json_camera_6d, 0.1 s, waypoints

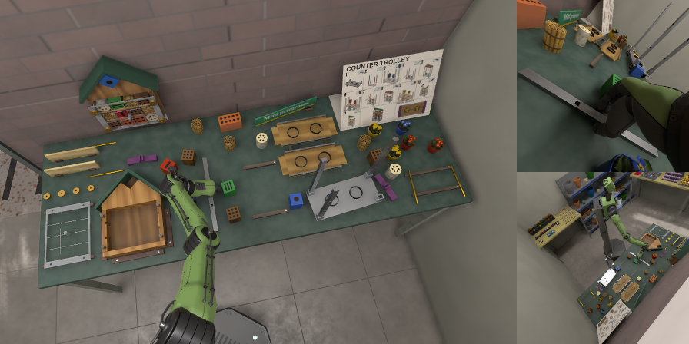R -200 85 1443, 9 37 93, 98 -22 0, 29, tips 15 25 124, 23 70 126, 6 69 125, -10 40 66. Base. Camera 1381, -1 -38 -92
{"arm": {"position": [-0.200, 0.085, 1.443], "rotation": [-0.199, -0.903, 0.379, 0.976, -0.217, -0.003], "gripper": 0.029, "thumb": [0.015, 0.025, 0.124], "index": [0.023, 0.070, 0.126], "middle": [0.006, 0.069, 0.125], "ring": [-0.010, 0.040, 0.066]}, "base": [0.000, 0.000, 0.000]}

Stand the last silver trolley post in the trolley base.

{"arm": {"position": [-0.203, 0.086, 1.447], "rotation": [-0.198, -0.906, 0.375, 0.978, -0.209, 0.011], "gripper": 0.030, "thumb": [0.015, 0.024, 0.124], "index": [0.023, 0.070, 0.126], "middle": [0.006, 0.069, 0.125], "ring": [-0.010, 0.040, 0.066]}, "base": [0.000, 0.000, 0.000]}
